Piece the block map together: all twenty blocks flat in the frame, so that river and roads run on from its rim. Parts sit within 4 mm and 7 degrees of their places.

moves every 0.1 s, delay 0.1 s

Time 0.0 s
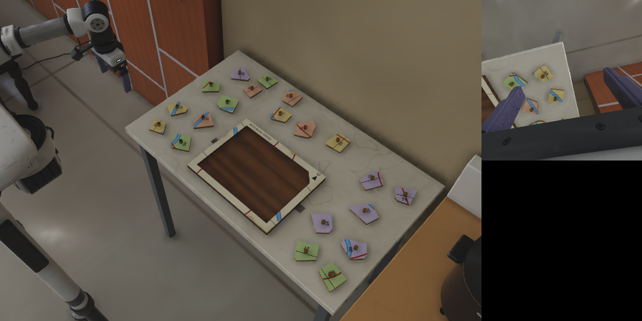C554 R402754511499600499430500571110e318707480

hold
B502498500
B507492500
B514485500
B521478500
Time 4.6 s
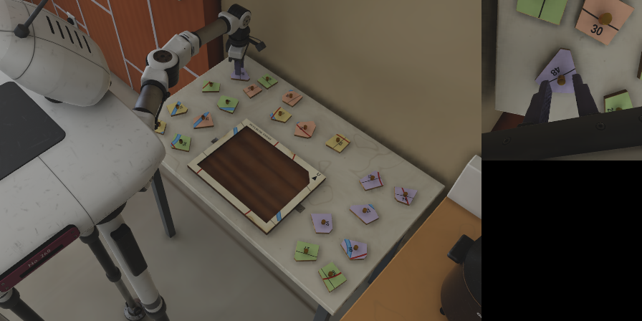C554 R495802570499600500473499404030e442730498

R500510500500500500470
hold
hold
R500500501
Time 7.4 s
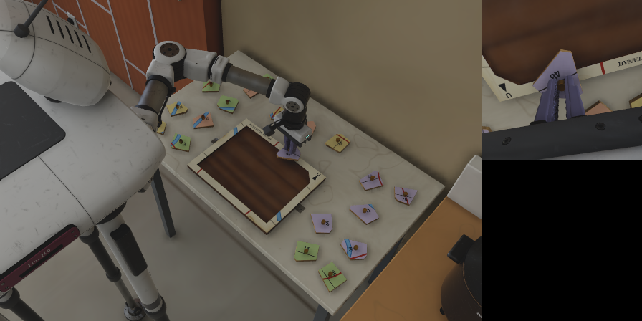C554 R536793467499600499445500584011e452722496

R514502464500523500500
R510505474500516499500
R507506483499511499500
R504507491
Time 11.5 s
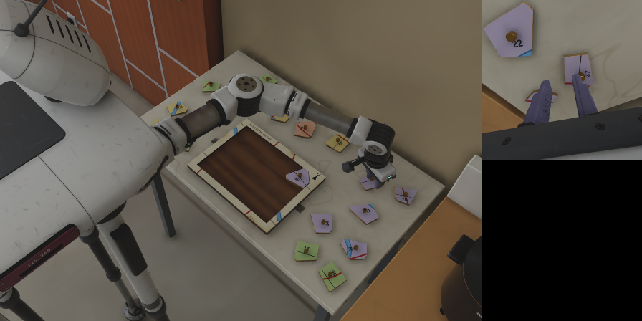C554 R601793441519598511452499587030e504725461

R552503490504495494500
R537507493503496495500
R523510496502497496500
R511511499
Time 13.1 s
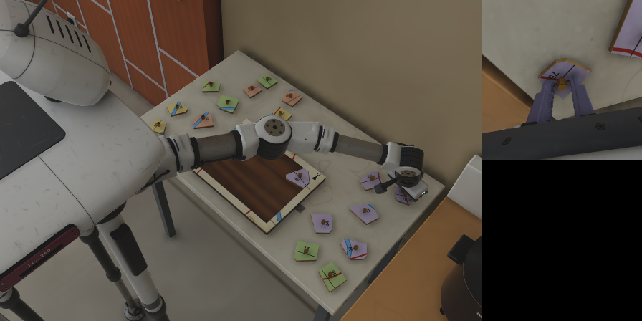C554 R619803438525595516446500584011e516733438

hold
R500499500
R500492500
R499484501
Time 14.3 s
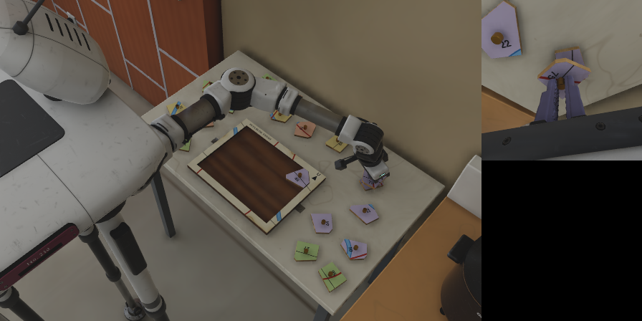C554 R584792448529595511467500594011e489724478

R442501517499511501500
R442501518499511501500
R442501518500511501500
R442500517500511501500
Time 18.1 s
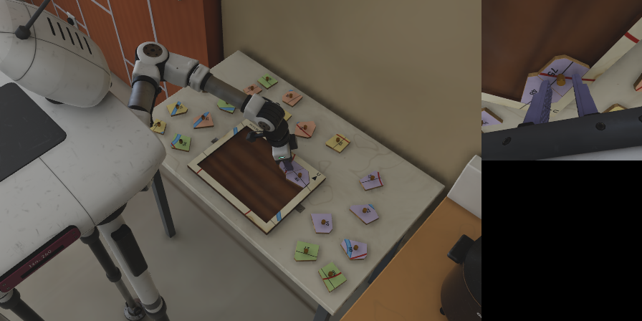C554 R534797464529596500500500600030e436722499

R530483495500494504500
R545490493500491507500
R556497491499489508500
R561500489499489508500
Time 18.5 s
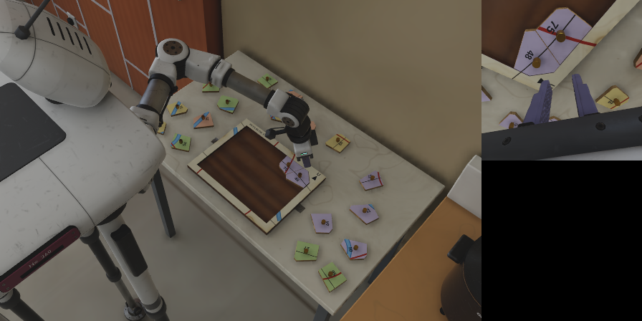C554 R552793461520598502488500599030e459720494

R562501488499488508500
R562500488498488508500
R561501489498489508500
R557502490498489507500
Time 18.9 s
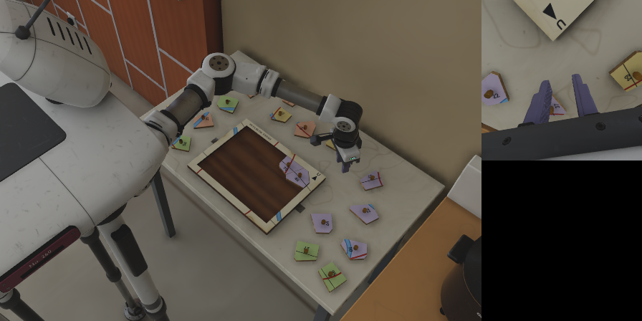C554 R582793455505600501469500595030e489722478

R550504491498490506500
R537508494499493504500
R524511496500495502500
R511512499
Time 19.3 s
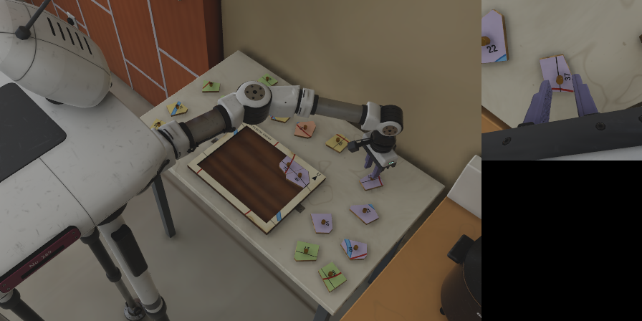C554 R596796452498600500459500591030e507727457

R504511501
hold
R500502501500500500500
hold
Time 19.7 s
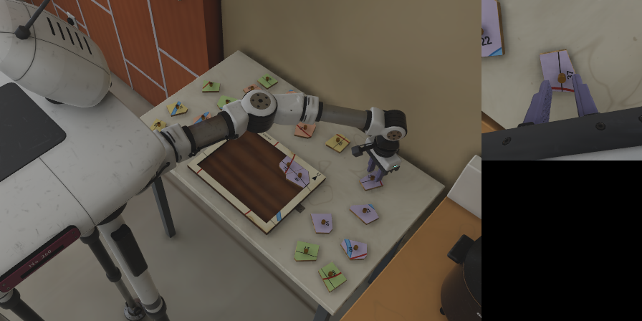C554 R597798453499600500459500591030e508728456

R500501500
hold
R500505500
R499510500
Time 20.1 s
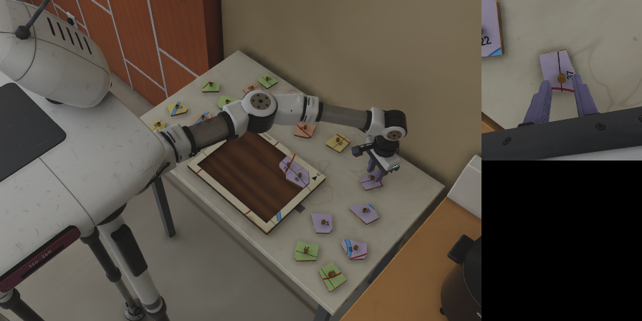C554 R597800452499600500459500591030e508729456

R499512499
R500510500500500500470
R500506500
hold
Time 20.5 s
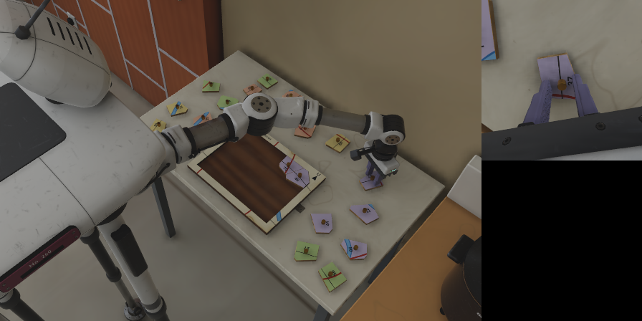C554 R596804452499600500459500591016e508731455

hold
hold
hold
R500499500
R500493500
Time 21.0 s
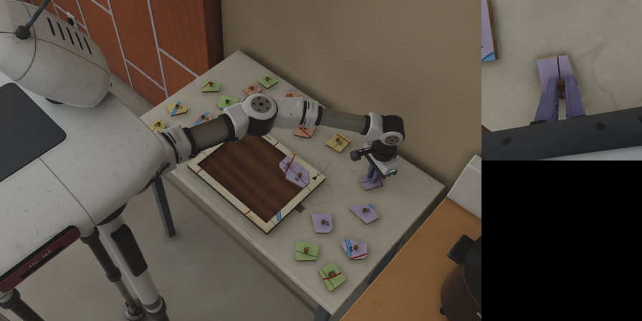C554 R596804452499600500459500591011e508731455

R499485501500499500500
R492478503500493500500
R482475505500484500500
R466482510499473500500
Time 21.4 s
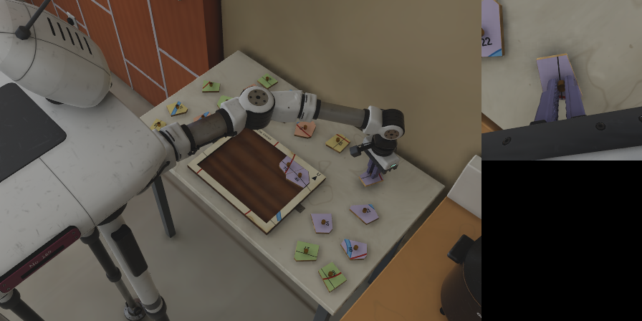C554 R593795454499600500449499586011e504726462

R452491515499463500500
R445497517499457500500
R443499517499456501500e449495541
R442500517499456501500
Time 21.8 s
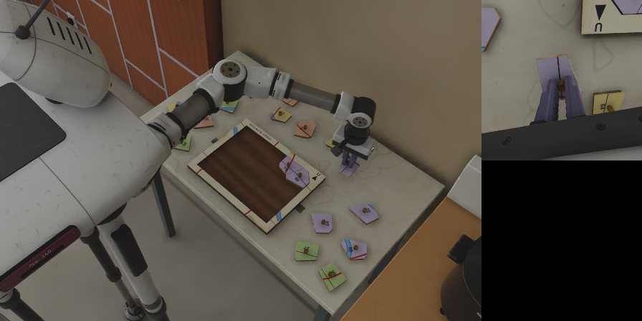C554 R570793461500600500409500541011e484721482

R443500517500456501500
R442501517500455501500
R442500517499455501500
R443500517499456501500
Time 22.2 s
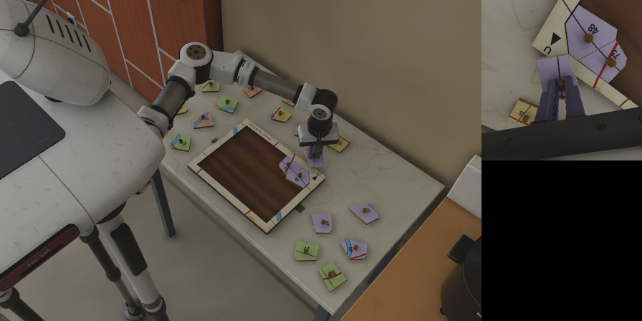C554 R545793468500600500403499476011e460718494

R445501517500458501500
R453503515500464500500
R463504512500471500500
R475507508500479501500
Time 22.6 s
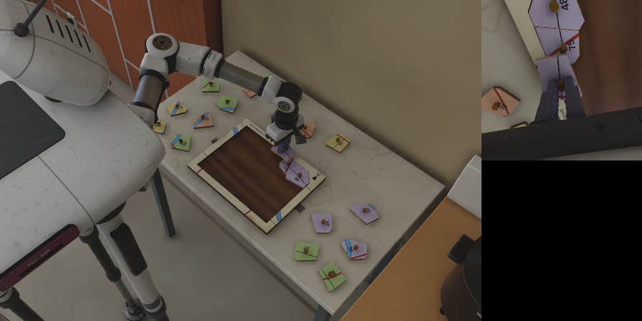C554 R525793474500600500430500429011e440715498

R484510505500487501500
R492510502500494500500
R497508501
R500505500
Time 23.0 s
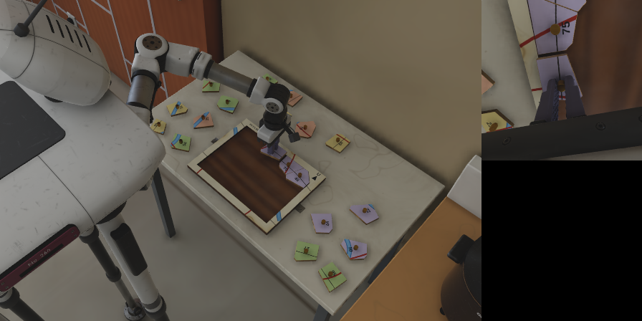C554 R520798476499600500439499421011e436717498

hold
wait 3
R500501500
R499503500499499500500
R499505500
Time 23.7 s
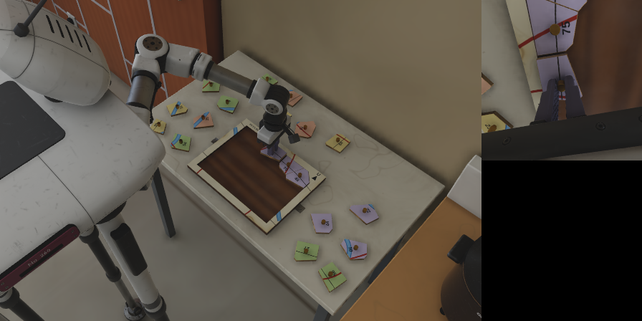C554 R520798476499600500439499421011e436718498

R500505500
R500505500
R501504500
R502503500
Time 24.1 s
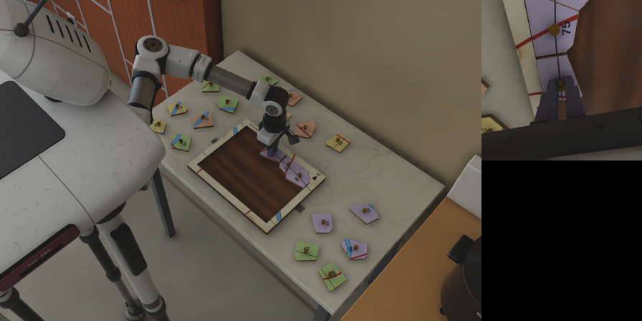C554 R520801476499600499439499420011e437719499

R502503500
R501502500500500501519
hold
hold
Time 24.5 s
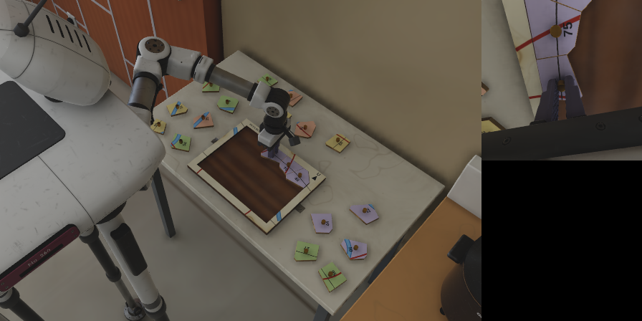C554 R521802476498600499439498420013e438719498

R499500500
hold
hold
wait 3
R500492501
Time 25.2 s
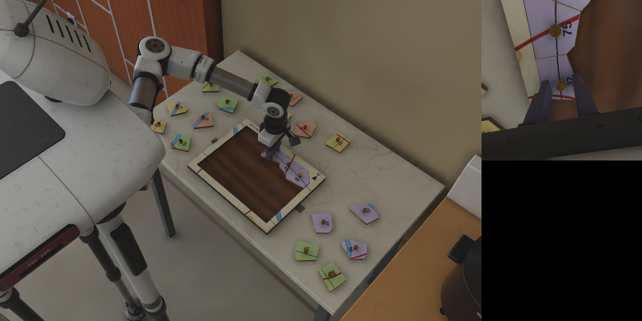C554 R521802476498600499439498420030e438719498

R500484504501500499500
R497482514501503499500
R494485527500507500500
R492491543500510500500
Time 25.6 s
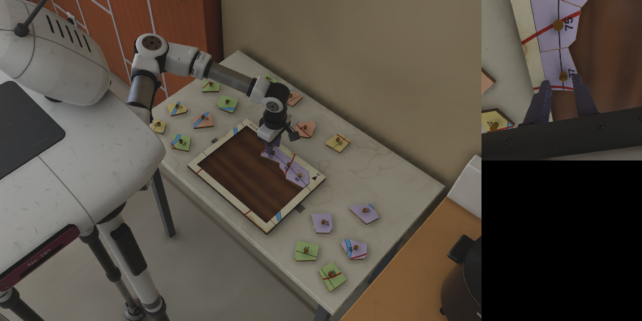C554 R519795482499600500435499424030e434715498

R489496554500511500500
R487499559500512500500
R487500560500513500500
R487500560500513500500
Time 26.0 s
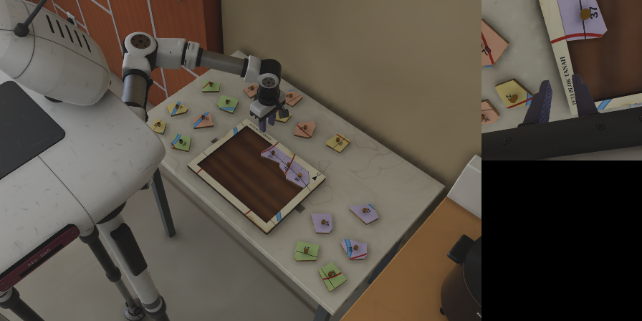C554 R515794503499600499424499435030e427716498

R487500560501513500500
R488500560501513500500
R488501560500513500500
R489502555500512500500
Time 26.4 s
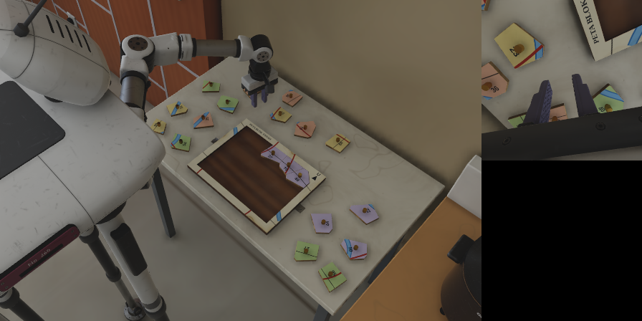C554 R510794530500600499413499451030e428719499

R490503547501511500500
R493506534501508500500
R496509521501505500500
R499510510
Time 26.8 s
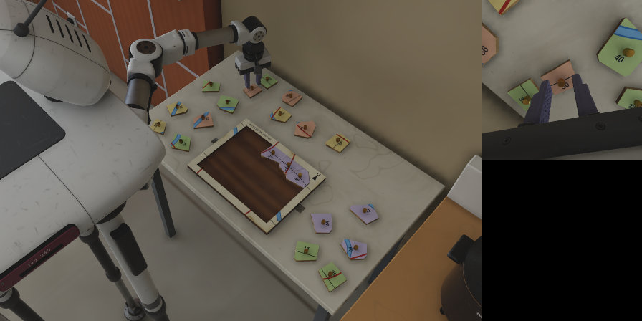C554 R506796549500600498407499464030e433723499

R500508503
R501505500
hold
hold
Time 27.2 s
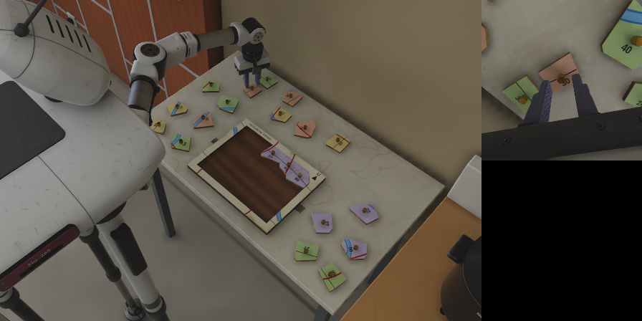C554 R506799550500600499407499464030e434724499

hold
R500505500500501500500
R500511500
R500513500
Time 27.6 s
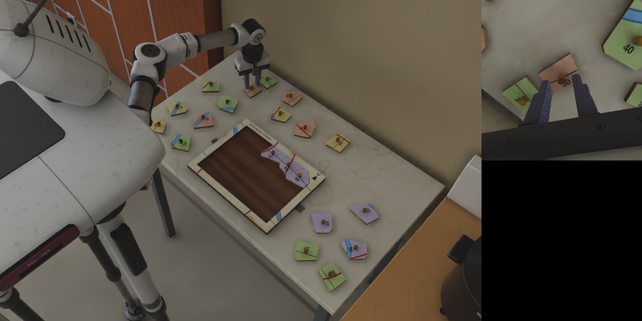C554 R506801549500600499406499465030e434725499

R500510500500500500470
hold
hold
hold
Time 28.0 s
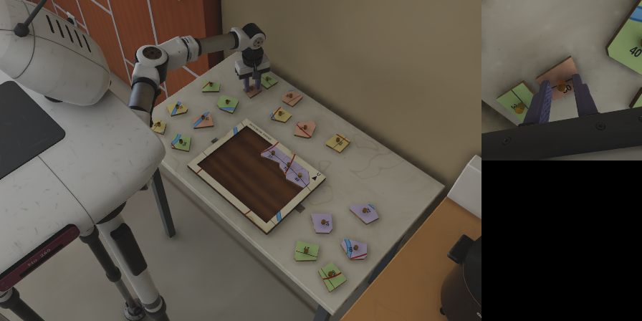C554 R506804549500600499406499465021e435726499

hold
hold
R500499500
R500493500
R500485499500499500500
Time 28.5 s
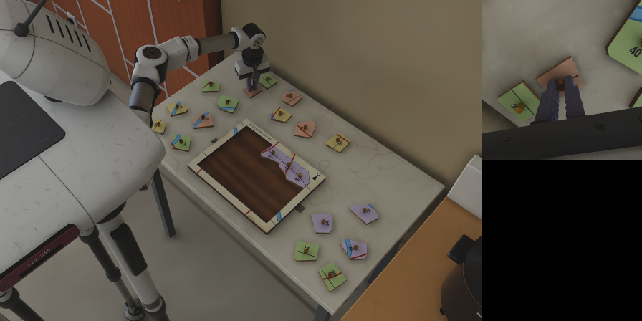C554 R506802549500600499406499465010e434726499

R501478492500492500500
R502476481500484500500
R503483465500473500500
R504491451500464500500e480489499
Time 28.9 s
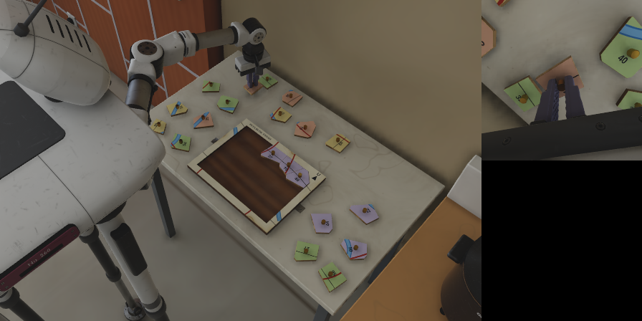C554 R507794544500600500414500449010e429719499

R505497444499459500500
R505500442499457500500
R505500442499457500500
R505500442499457500500
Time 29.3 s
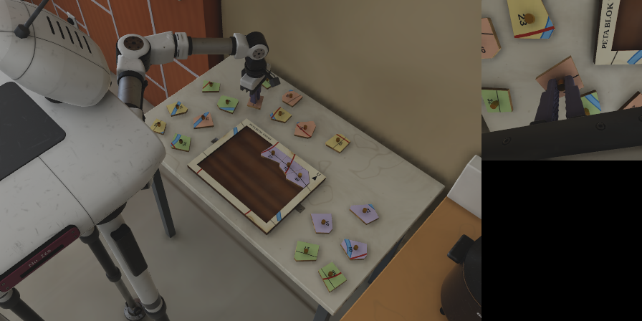C554 R508793519499600500459500409010e423715498

R506500443499457500500
R506501445499459500500
R505503454500466500500
R503506465500474500500
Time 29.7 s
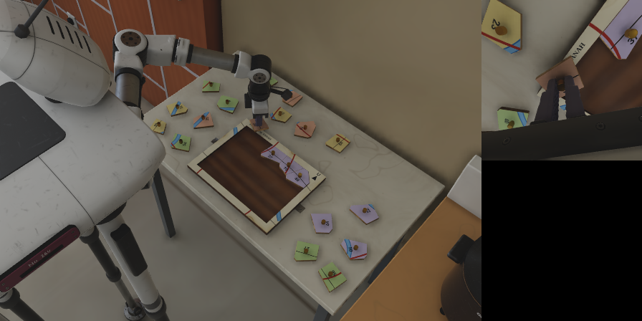C554 R511793493499600500525501403010e424711498

R502509478499482500500
R501510487499489500500
R501509494
R501508498
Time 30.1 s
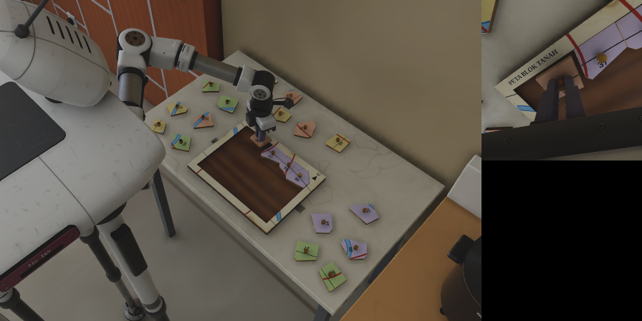C554 R511797486499600500542500409010e426713498

R500505500
hold
hold
hold
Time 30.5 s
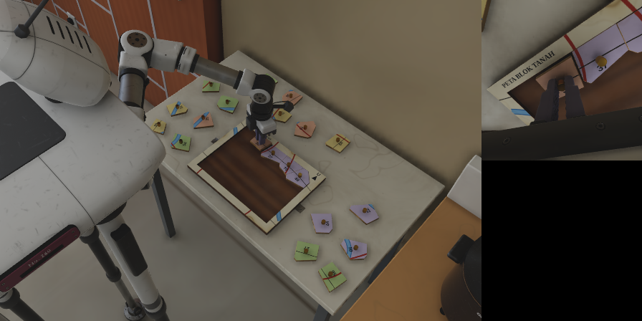C554 R511798486499600500542500409010e426713498

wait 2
R500501500
R500503500
R500505500
R501506500
R502505499
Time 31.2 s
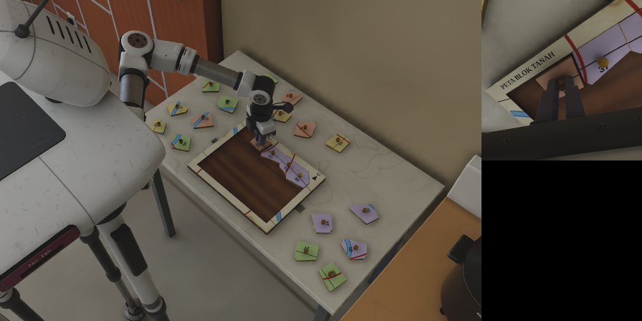C554 R511801486499600500542500409010e427714498

R502503499
R502502500
R501501500500500499520
R500501500
